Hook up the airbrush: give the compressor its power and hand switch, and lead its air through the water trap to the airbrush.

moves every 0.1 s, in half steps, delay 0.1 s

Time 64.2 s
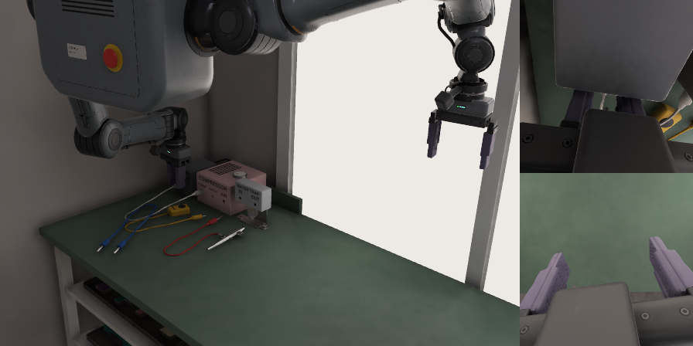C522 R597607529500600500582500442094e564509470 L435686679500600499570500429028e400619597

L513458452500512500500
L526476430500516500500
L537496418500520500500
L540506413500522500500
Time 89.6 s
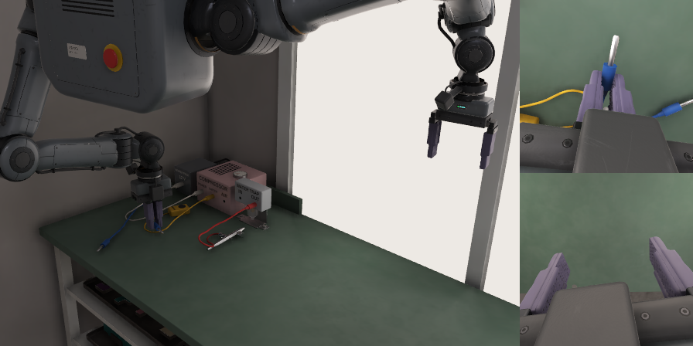C522 R597607529500600500582500442094e564509470 L430684604504600494417500444012e368611543

L529496514500464500500
L527498518500464500500
L527498518500464500500
L526498519500464500500
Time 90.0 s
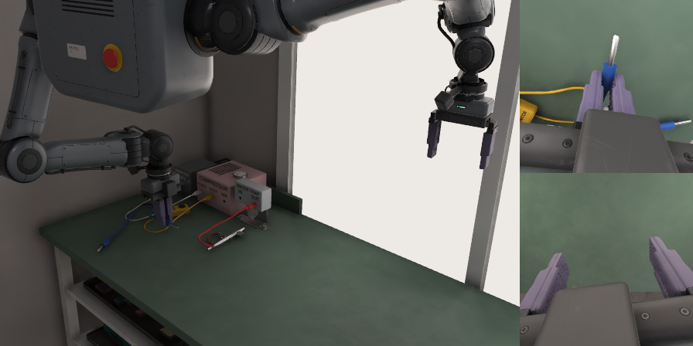C522 R597607529500600500582500442094e564509470 L437683608506600495439500421012e371614548

L523498520500462500500
L524498523500462500500
L524500523500464500500
L523500524503464499500
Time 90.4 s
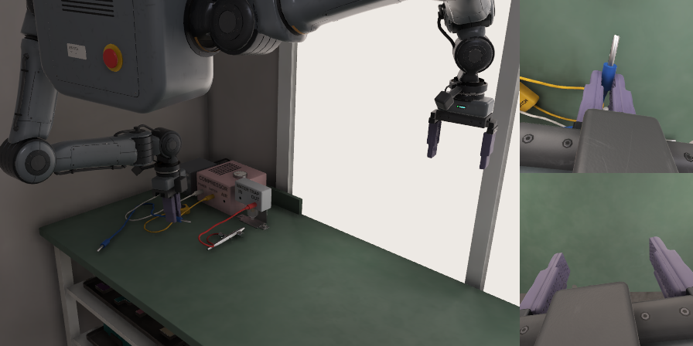C522 R597607529500600500582500442094e564509470 L443683613507600497463500407012e374616552

L520500525502464501500
L520500525500464500500
L525500525500464500500
L524500523500464500500
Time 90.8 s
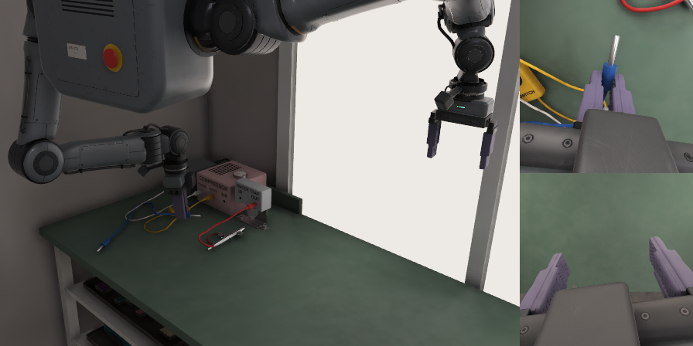C522 R597607529500600500582500442094e564509470 L447683618507600499487500401012e376618557

L522498526500462500500
L523500524500462500500
L524500523500464500500
L521500524501464498500
